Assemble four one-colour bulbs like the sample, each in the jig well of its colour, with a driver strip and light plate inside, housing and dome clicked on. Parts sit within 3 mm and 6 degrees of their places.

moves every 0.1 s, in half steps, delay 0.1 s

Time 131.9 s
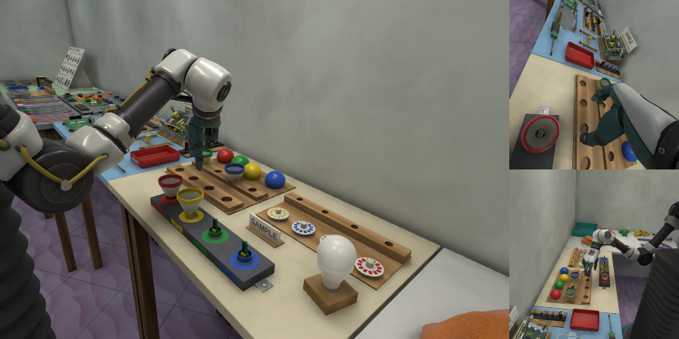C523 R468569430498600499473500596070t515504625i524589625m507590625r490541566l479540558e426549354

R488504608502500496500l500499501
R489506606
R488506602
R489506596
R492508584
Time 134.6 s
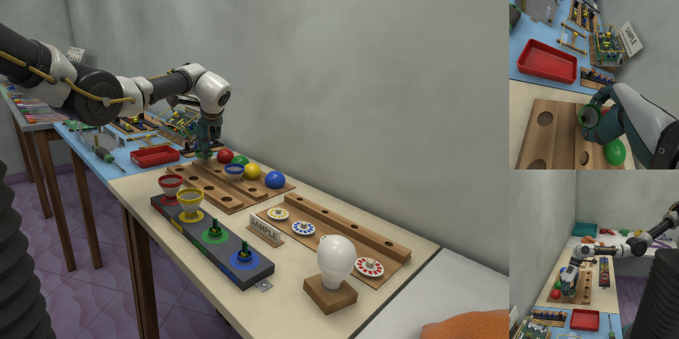C523 R466579470499600500473500596049t515514624i524578625m506578625r490541564l479539558e429524383

R497478501t500515498i499492499m500492498r500500497
R498464499499500497500r500500497l500500498
R502448490497496497500r500500497l500500498
R506438476496494498500
R524438454495492498500r500501497l500501498
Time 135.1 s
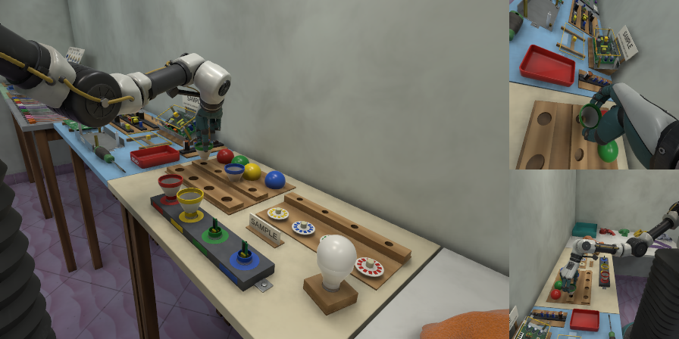C523 R466572468501600499472501596048t515514624i524578625m507578625r490541560l479540555e428525383

R540446433493490497500
R558464416493490497500t501515498r500501497l500501498
R567480411492490499500
R570492410492490499500
R567492407493488497500r499501499l500501499
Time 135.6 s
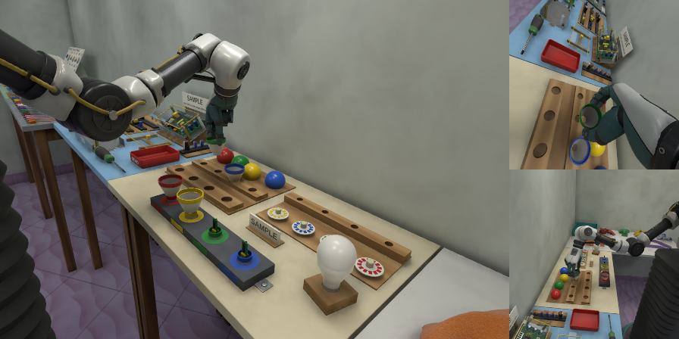C523 R479563450503600494464507593048t515514624i524578625m507578625r490542557l478541552e435529377

R558496403491488496500
R548494399491488496500
R534494393491490496500
R518494388493490495500
R499496386493488495500
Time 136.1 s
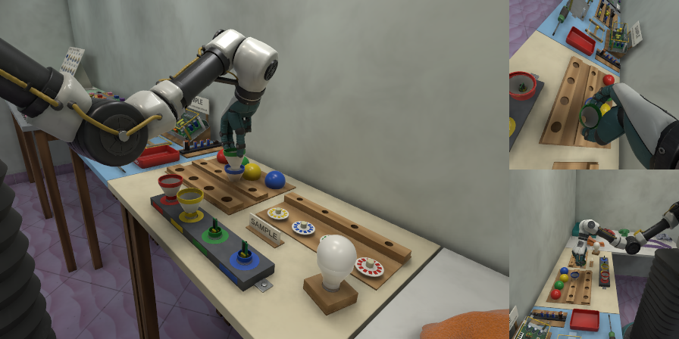C523 R492562425508599488456514589048t515514624i524578625m507578625r489543556l478542551e446534363

R484496386493488497500
R473496386491490496500
R467496390493490497500
R466496393493490497500
R466498398493490497500
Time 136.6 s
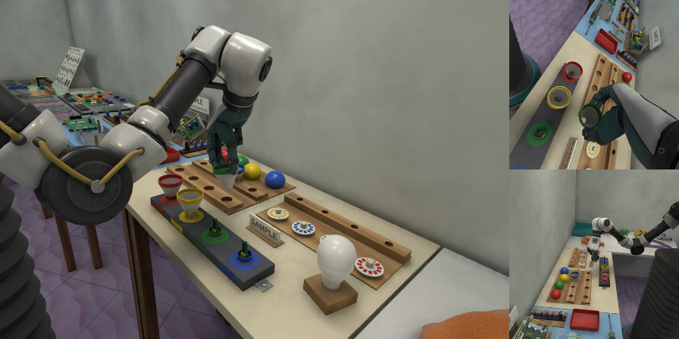C523 R488562400513598484449520584048t515514624i524578625m507578625r489543556l478542551e448544338

R474500410495492498500
R484504427496494498500
R492510453496496498500
R496516474
R497512492
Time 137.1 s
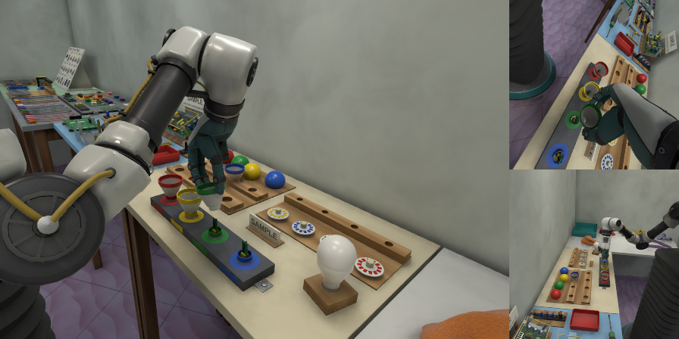C523 R483563378517597481444526579048t515514624i524578625m507578625r489543556l478542551e452543312

hold
R499500502
hold
hold
hold
R497502501498500504500
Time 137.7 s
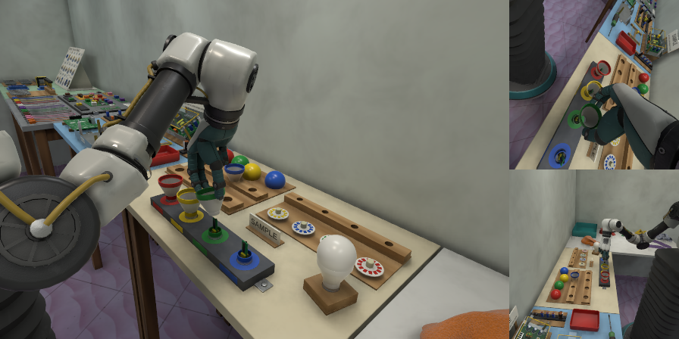C523 R483565378517597480444526579048t515514624i524578625m507578625r489543556l478542551e452543310

R499508502496500505500
R499510502
R500506500t502515498m499492499
R499502497
R501500494
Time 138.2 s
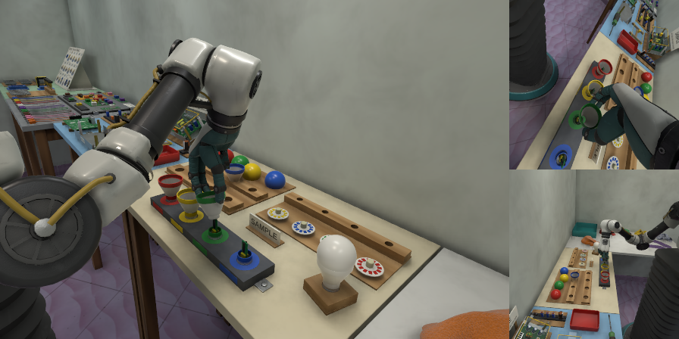C523 R484567378515597479444526578048t515514624i524578625m506577625r489543556l478542551e451544312

R502498495
R502498495
R502498496504500502500
R502500496507500505500
R502502496509500508500
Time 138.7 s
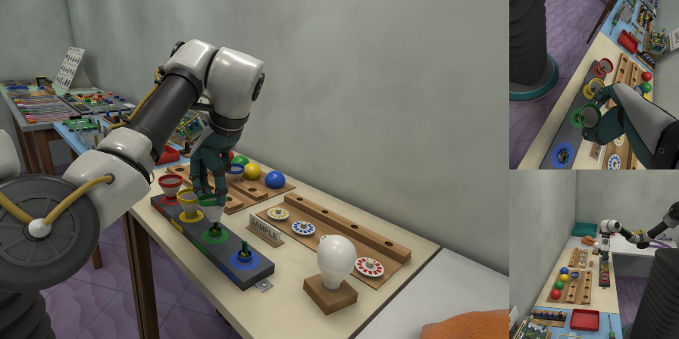C523 R485567376514597480443524579048t516514624i523578625m506577625r489543556l478542551e452543309

R502506495512500512500
R503512493514500513500
R505516493513500510500t500515498i500492499
R502518495508500506500
R500518496
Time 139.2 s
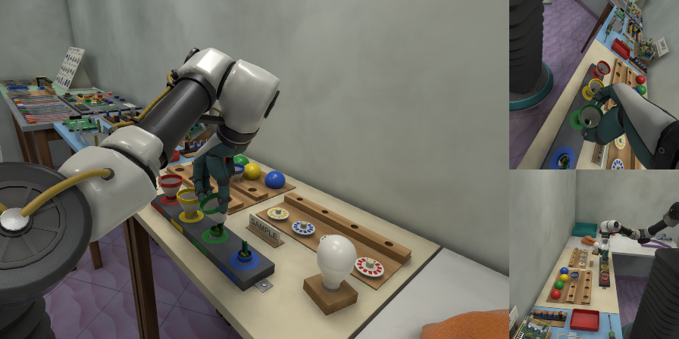C523 R486570375506599490442512580048t516514624i524577625m505576625r489543556l478542551e457537299

R498514499t500515498m501496499
hold
R499510502
R498508504
R499508506
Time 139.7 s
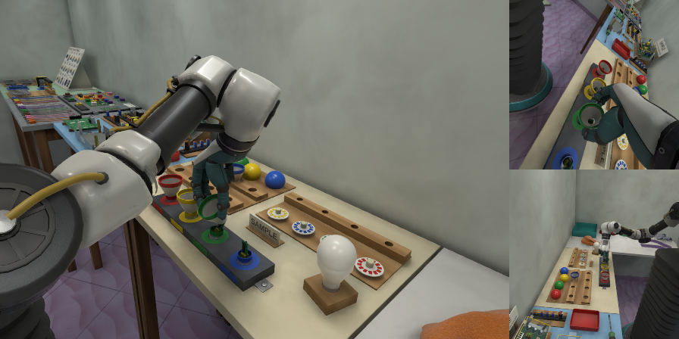C523 R485572375505599491442510581046t516514624i525577625m506574624r489543556l478542551e456536297

R500508509
R500506509499500502500
R501504507501500503500i498491499
R501502503
R503504499504502502500t500512499i498488499m500495500
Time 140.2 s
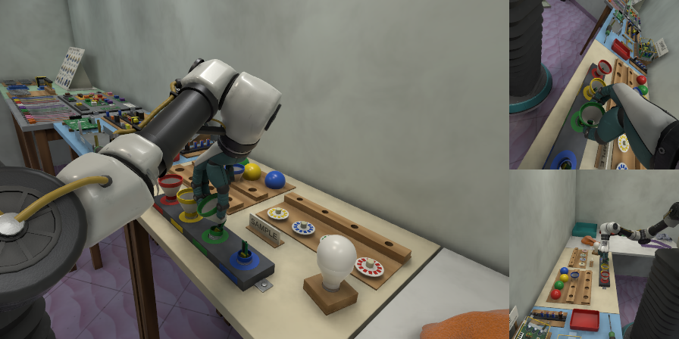C523 R485573376503600491441509581042t515518624i525577625m506574624r489543556l478542551e456538299

R502504495505502504500
R503506493507500505500
R505504493508500506500
R504502495508500506500t502514498i498489498m500495499
R503502497
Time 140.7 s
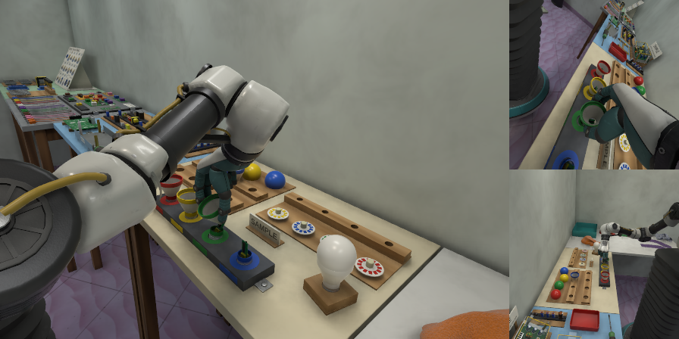C523 R486574375499600497442502581038t514520624i524574625m506572625r489543556l478542551e457535295

hold
R500500500500500500500
hold
hold
R498496499
R498492499
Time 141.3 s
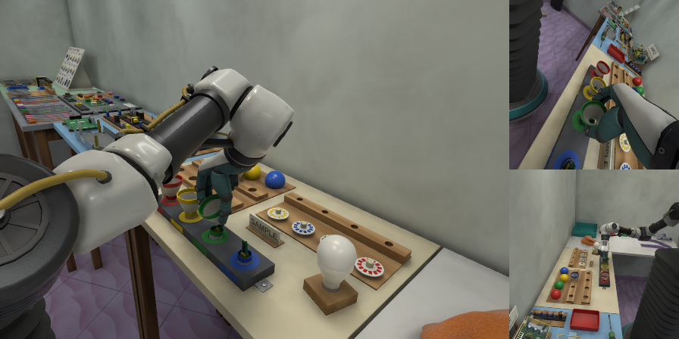C523 R486574375498600499442500581036t514521624i523574625m506571625r489543556l478542551e458533293

R497488501
R497482503
R498474504
R501468507499504502500
R508474527497516507500
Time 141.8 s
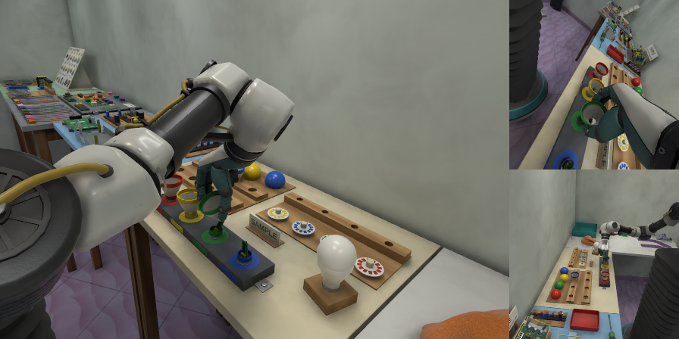C523 R486572375498600498442500581036t515521624i523574625m506571625r489543556l478542551e459532293

R513484551494528513500
R517494566493536516500
R520500570493538516500
R521504568493536516500
R521506566495536517500
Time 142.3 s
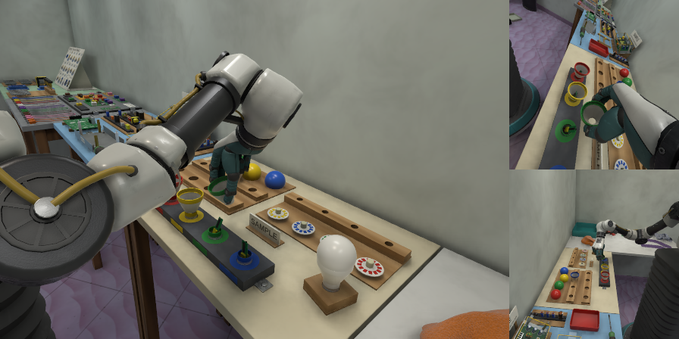C523 R490569386486599496462499592036t515521624i523574625m506571625r489543556l478542551e458538307

R520506565497536516500
R520506565499538517500
R520506565499538517500
R520506563499536517500
R518506563502536516500
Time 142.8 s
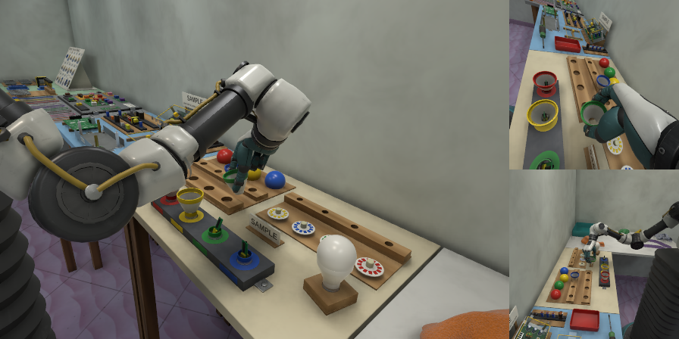C523 R494571401471596499489498599036t515521624i523574625m506571625r489543556l478542551e456541326

R518506563504538517500
R518508563504538515500
R519508561504536515500
R517510560506536516500
R515514555507534514500
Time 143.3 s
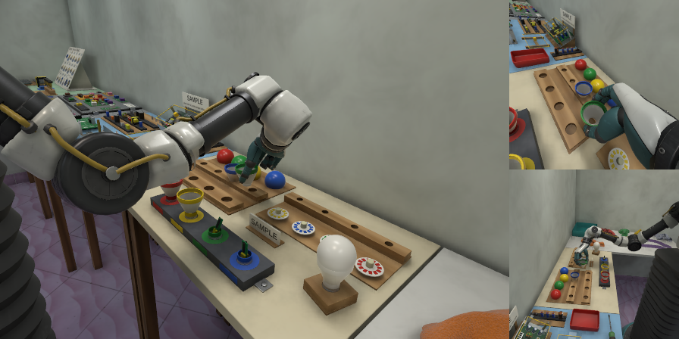C523 R500573419458590513524497597036t515521624i523574625m506571625r489543556l478542551e454539338

R509518539507526509500
R504518521505516504500
R499512506
R498504499500502500500
hold
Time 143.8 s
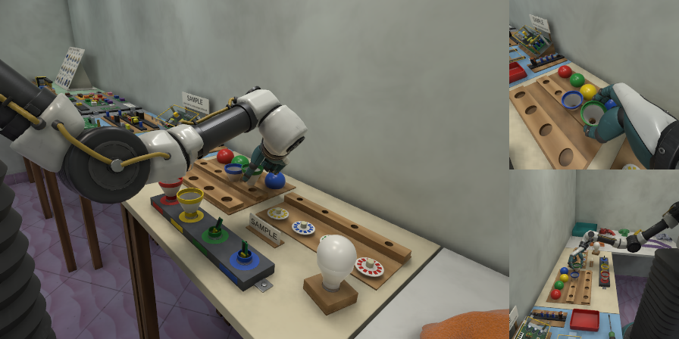C523 R502578428454585526542496591036t515521624i523574625m506571625r489543556l478542551e453539343

R498498499
hold
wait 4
R496494498
hold
hold
